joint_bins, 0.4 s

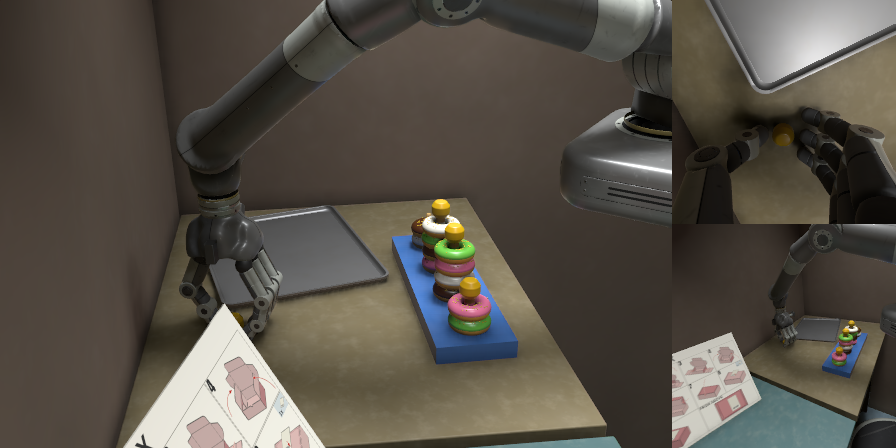R joints -60 65 -31 75 -126 -61 9, 551 432 26, -2 -1 -100, -89 -45 3, 41, tips 0 -33 176, 30 31 178, 0 31 178, -30 31 178. Torso joints 809. Camera -207 1144 629, 56 -72 -40, -80 -60 -3

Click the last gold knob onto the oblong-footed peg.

128 129 128 127 128 128 128 39 128 137 128 128 118 128 128 119 128 128 118 128 128
